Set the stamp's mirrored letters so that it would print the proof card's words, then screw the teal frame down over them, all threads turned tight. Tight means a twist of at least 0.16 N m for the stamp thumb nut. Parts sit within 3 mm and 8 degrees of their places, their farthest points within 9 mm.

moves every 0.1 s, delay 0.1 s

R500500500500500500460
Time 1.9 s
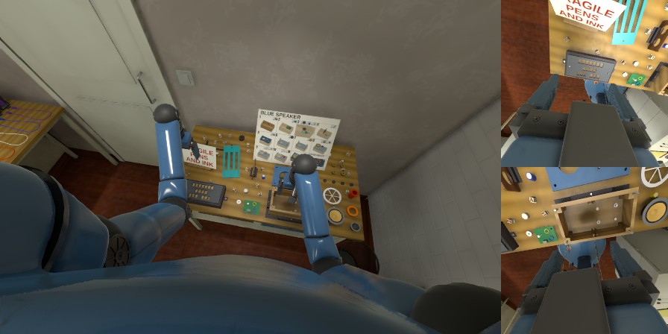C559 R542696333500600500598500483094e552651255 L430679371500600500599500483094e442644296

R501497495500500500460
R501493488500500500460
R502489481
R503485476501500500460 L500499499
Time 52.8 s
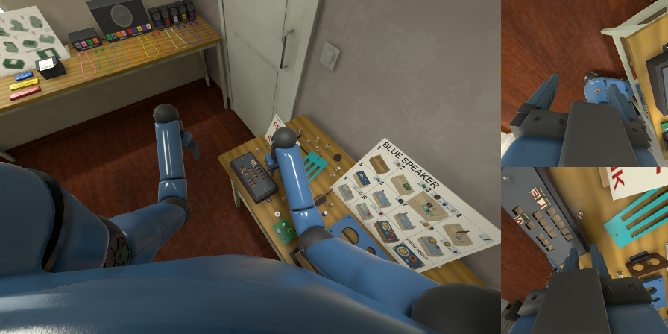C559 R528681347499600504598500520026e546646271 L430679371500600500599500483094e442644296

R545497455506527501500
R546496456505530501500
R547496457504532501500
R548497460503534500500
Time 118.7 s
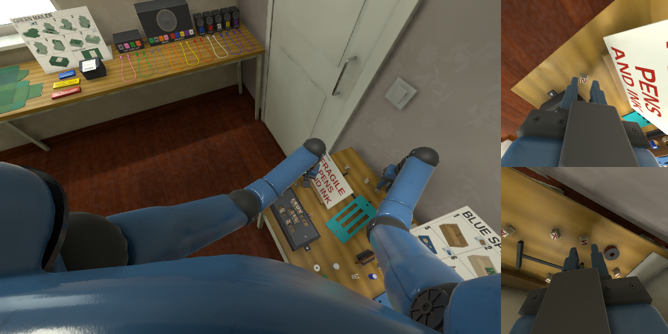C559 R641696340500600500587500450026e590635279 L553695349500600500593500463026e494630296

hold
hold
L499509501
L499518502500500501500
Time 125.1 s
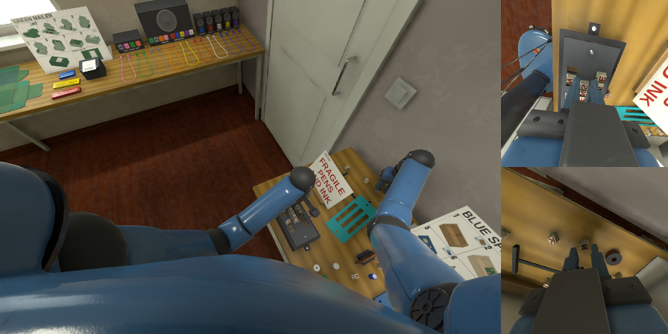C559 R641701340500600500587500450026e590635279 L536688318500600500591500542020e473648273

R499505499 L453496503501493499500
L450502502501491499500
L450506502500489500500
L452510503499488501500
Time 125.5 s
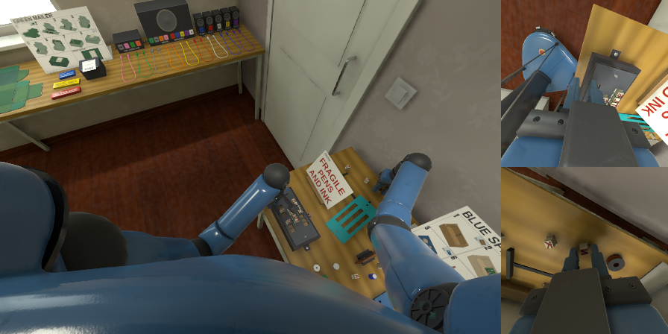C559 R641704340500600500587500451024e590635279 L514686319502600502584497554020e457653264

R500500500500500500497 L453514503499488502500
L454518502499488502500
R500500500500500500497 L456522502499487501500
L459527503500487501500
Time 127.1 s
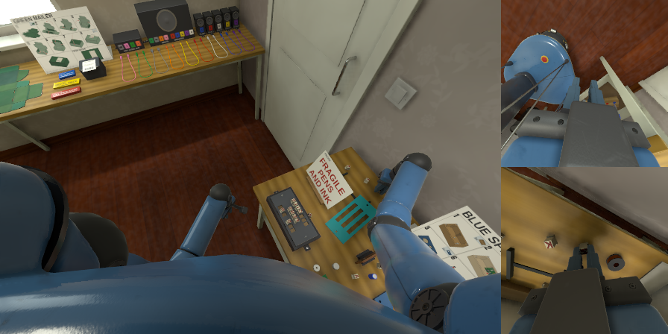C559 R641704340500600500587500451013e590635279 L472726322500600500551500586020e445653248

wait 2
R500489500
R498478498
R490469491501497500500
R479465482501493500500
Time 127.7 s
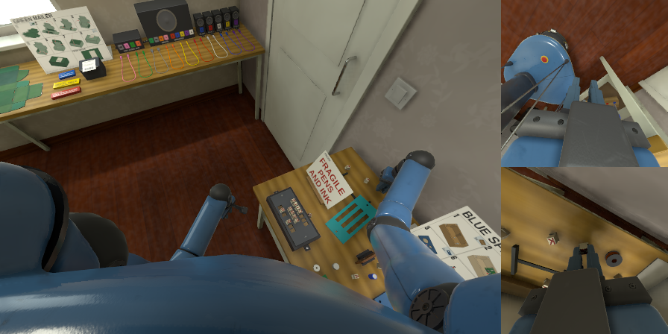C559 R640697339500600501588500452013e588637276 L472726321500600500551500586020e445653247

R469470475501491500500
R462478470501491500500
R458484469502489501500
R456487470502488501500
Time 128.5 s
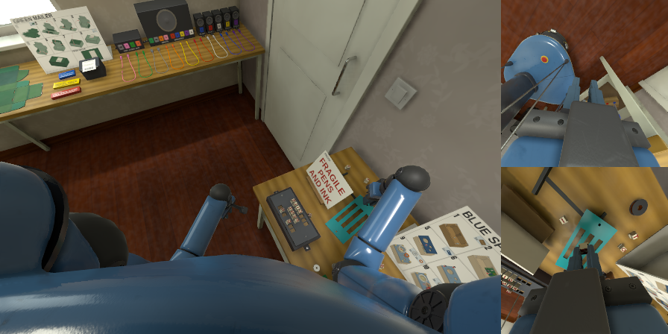C559 R606680316502599511599500485013e561653247 L472726322500600500551500586020e445653247

R449497479505483500500
R448498480503483501500
R447498483501484502500
R446499484500485503500
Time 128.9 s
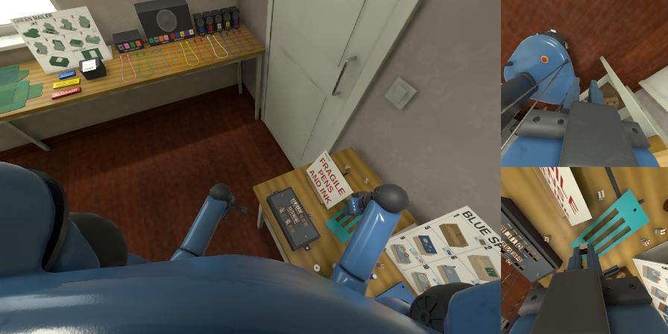C559 R583679307498598517600500510013e551653230 L472726322500600500551500586020e445653248

R446501486499486504500
R445502487497487504500
R444504489496489504500
R446505491496491504500
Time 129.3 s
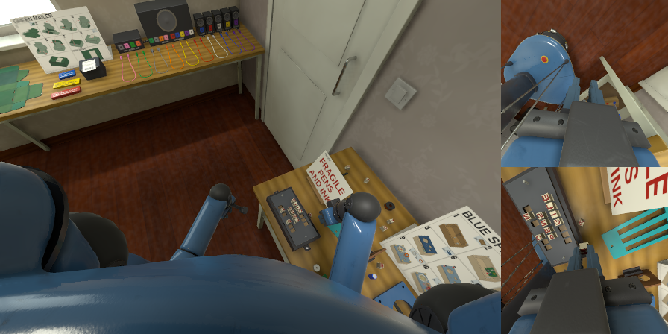C559 R562679301492599514596504528013e551652221 L472726322500600500551500586020e446653248

R453507494497492503500
R462509496499494502500
R476511498500496501500
R488511499500498501500
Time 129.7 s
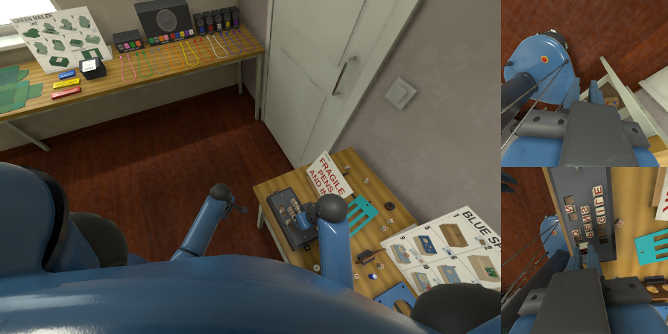C559 R542682298487599509592508539013e556651218 L472726322500600500551500586020e445653247

R496508500
R499504500
hold
hold
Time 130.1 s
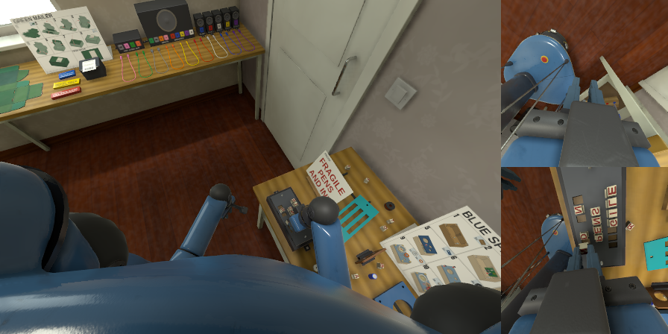C559 R539685298486599509591509540013e557651217 L472726322500600500551500586020e445653248

hold
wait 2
R500508500500499500500
R500515500
R500513500
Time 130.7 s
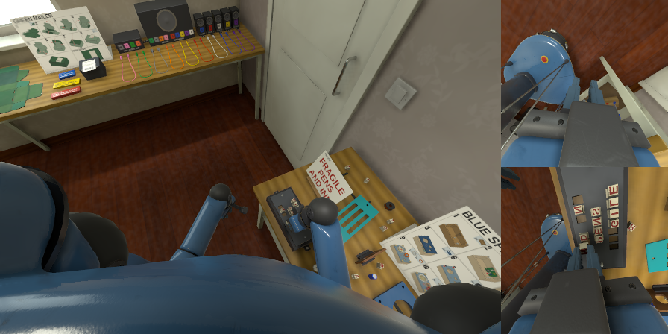C559 R539689298486599509591509541013e558651216 L472726322500600500551500586020e445653248

R500508500
R500505500500500501500
R501503500
R502502499
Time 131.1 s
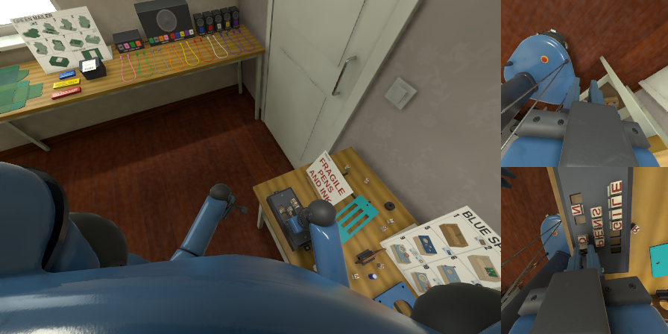C559 R539691298485598509591510541013e557651216 L472726322500600500551500586020e445653248

R502502499499500499500
R501503500497500495500
R499502501495500491500
R498503501494500491500
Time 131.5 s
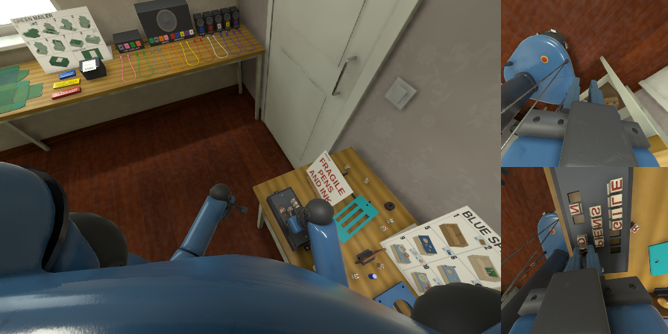C559 R539692298490599506591507541013e558651217 L472726322500600500551500586020e445653248

R498503501495500492500
hold
R499501500
R500501500500500500500
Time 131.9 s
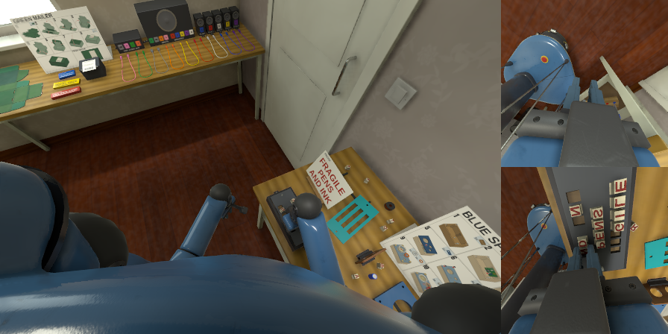C559 R539693298500600500591500541013e558652223 L472726322500600500551500586020e446653248

hold
R500501500500500500507
hold
hold
hold
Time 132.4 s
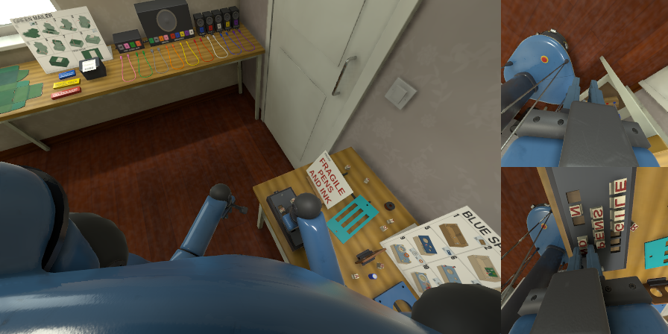C559 R539693298500600500591500541017e558652223 L472726322500600500551500586020e445653248

R500499500
R500490500
R502479503502500500500
R511468514509500501500
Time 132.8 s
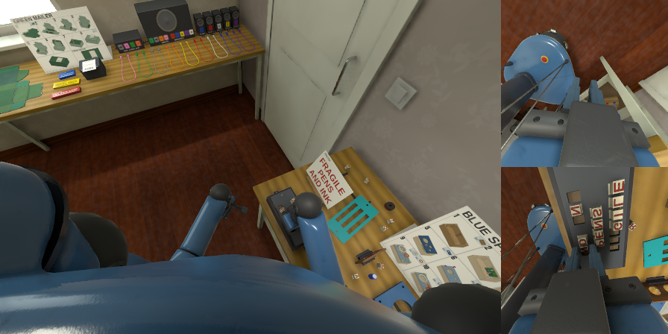C559 R539690299500600501591500541020e558652223 L472726322500600500551500586020e445653248

R521461526516500502506
R530462537517500501500
R535468544515501499500
R538472547512503497500
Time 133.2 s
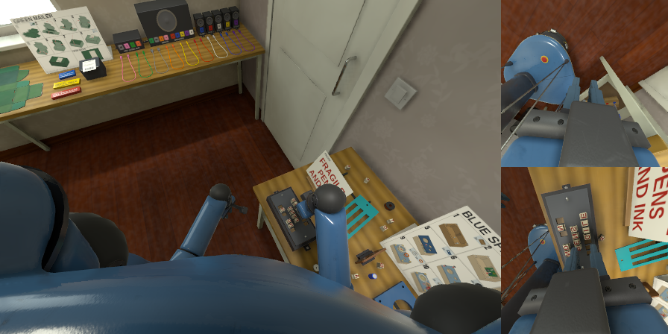C559 R551672314498597525592492539026e555653229 L472726322500600500551500586020e445653248

R539475548508505497500
R540478548505507498500
R543481545502510498500
R548487540499513499500
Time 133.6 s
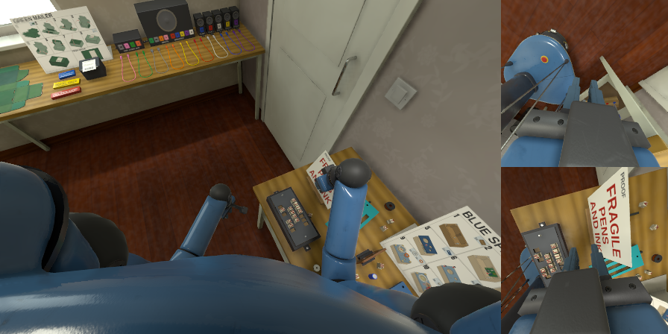C559 R567663332503594533594486531026e556653245 L472726322500600500551500586020e446653247

R552493536497515501500
R553501532494515502500
R552507529492514503500
R546514527488511504500
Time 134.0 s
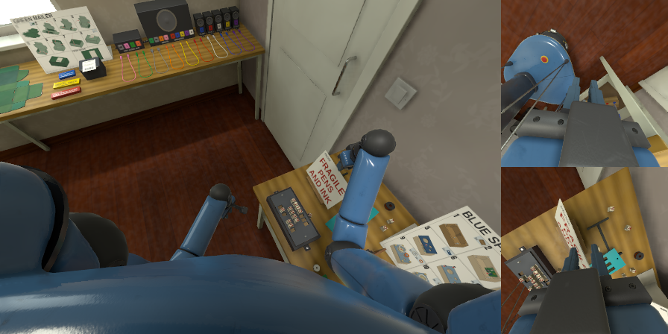C559 R593662349507597523599491508026e566646271 L472726322500600500551500586020e445653247

R540519527485509505500
R533521528487508505500
R526523529490506504500
R522525529493505503500
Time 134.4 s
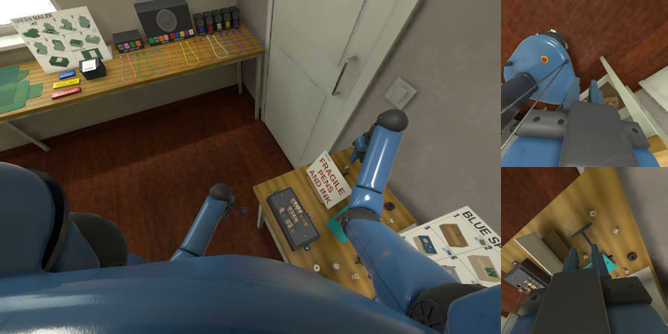C559 R608671362501600503600499498026e577634289 L472726322500600500551500586020e445653247

R518528528496504501500
R514529525499503500500
R508525516500503500500
R503519507
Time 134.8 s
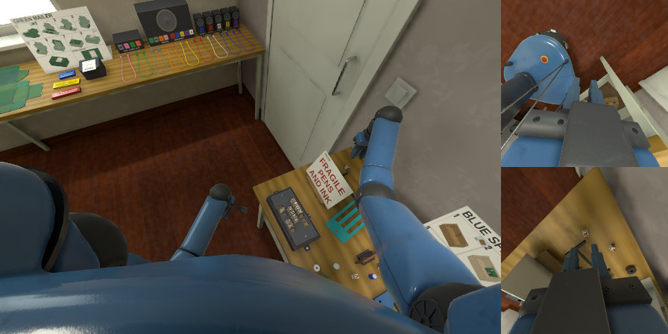C559 R615683372500600499600500492026e583622299 L472726321500600500551500586020e445653247

R500511502
R499504500
hold
hold
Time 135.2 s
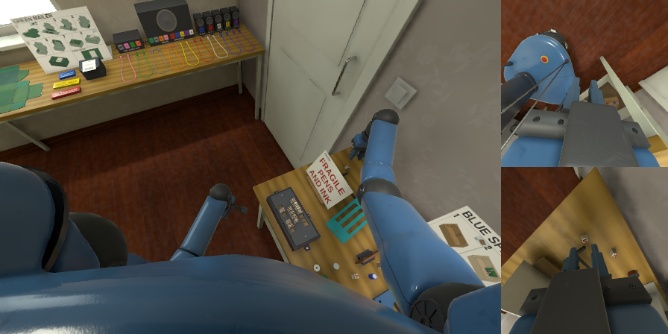C559 R615686373500600499600500492026e583622300 L472726322500600500551500586020e445653248

hold
R500505500e500506499 L500504500e500505501
R500512500e500513499 L500512500e500513501
R500519500e500520499 L500519500e500519501
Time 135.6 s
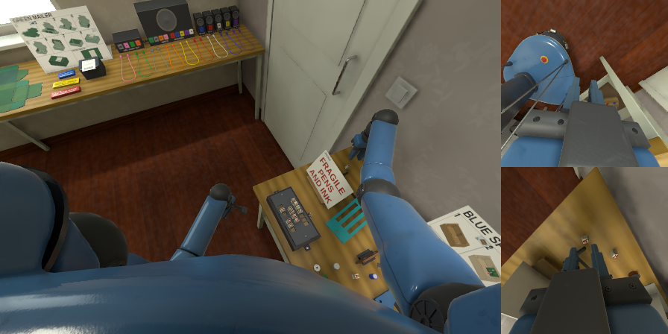C559 R615686373500600499600500492026e583621300 L472726322500600500551500586020e445652248

R500520500e500522499 L500520500e500521500
R500517500e500519499 L500517500e500518500
R500510500e500511500 L500510500e500511500
hold
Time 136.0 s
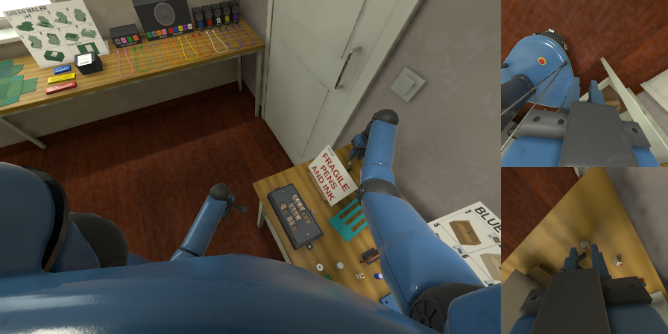C559 R615686372500600499600500492026e583621300 L472726321500600500551500586020e445652247

hold
hold
hold
R500508500501500500500
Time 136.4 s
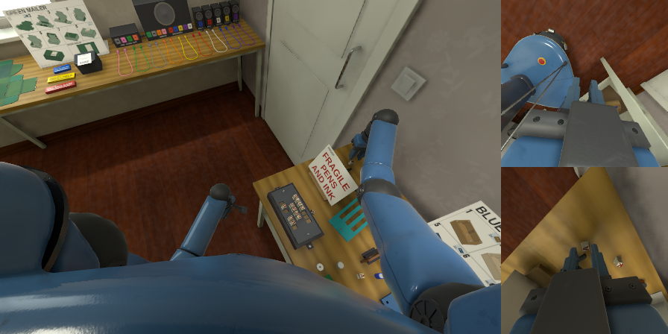C559 R615686373500600499600500492026e583622300 L472726322500600500551500586020e445653248

R500516500
R501517499
R501513500500500500497
R500508500
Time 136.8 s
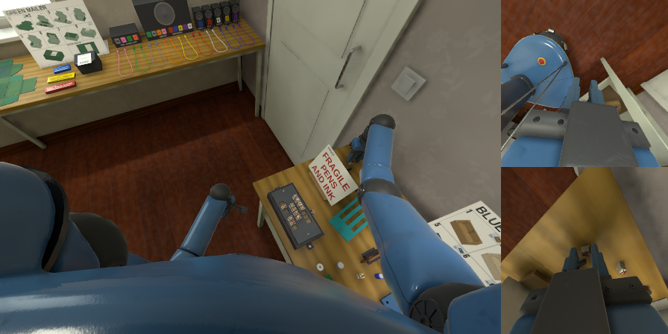C559 R615692372500600500600500492026e583622300 L472726322500600500551500586020e445653248

hold
R500500500
R500500500500500500497
hold
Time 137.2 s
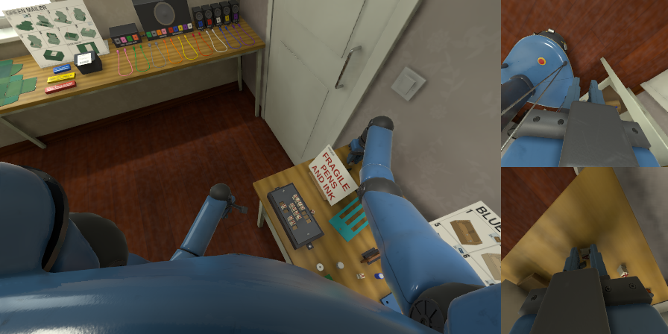C559 R615693372500600500600500492020e583621301 L472726322500600500551500586020e445653248

R500499500501500500497
hold
R500500500500500500497
hold
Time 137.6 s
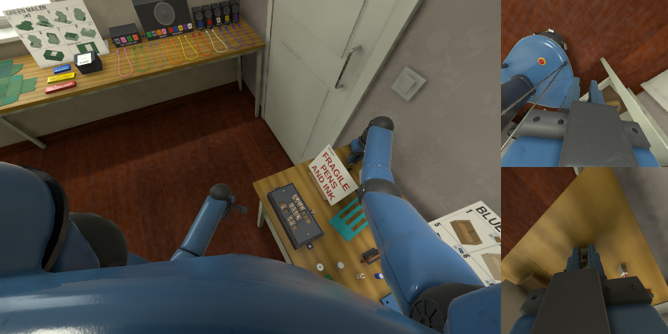C559 R615693373500600501600500492014e583621300 L472726322500600500551500586020e445653248

R500500500500500500497
hold
R500499500
R500494500e499494500 L500495500e500494500
R500486500e499486500 L500486500e500486500
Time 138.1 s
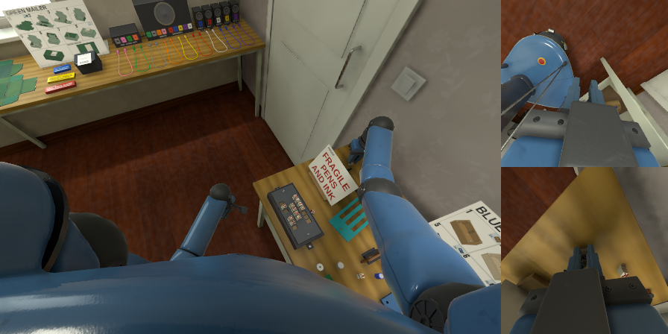C559 R615693373500600501600500492013e583621300 L472726322500600500551500586020e445653248

R500480500e499481500 L500480500e500481500
R499479499e499480500 L500479499e500480500
R499483499e500481500 L500483499e500481501
R500490499e500488501 L500490500e500488501
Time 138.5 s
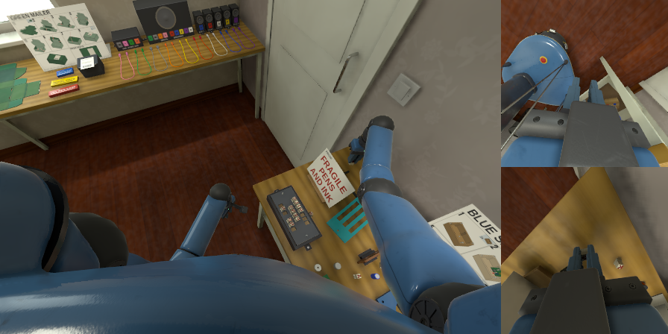C559 R615693373500600501600500492013e583620300 L472725322500600500551500586020e445652248

L500497500
hold
R500500501
hold
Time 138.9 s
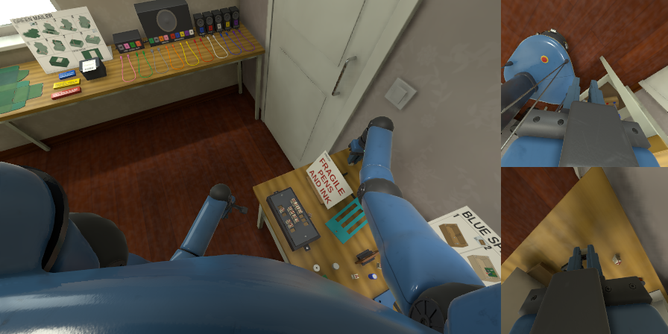C559 R615694372500600501600500492013e583621300 L472726322500600500551500586020e445653247

hold
R499494497500501500500
R498485493499504500500
R496479482499508500500
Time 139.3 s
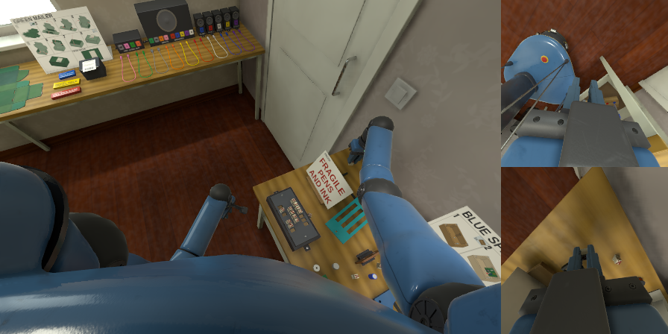C559 R615693372500600501600500491013e583622300 L472726322500600500551500586020e445653247

R493477469499511501500
R491478456499516501500
R491478447499523501500
R492482444501528502500
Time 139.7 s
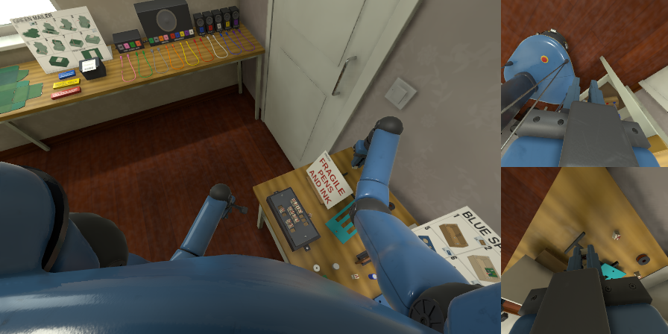C559 R612683360499600500597501474013e579634288 L472726321500600500551500586020e445653247

R494486451505531500500
R497489459508533499500
R497491464509534500500
R496493468508534502500
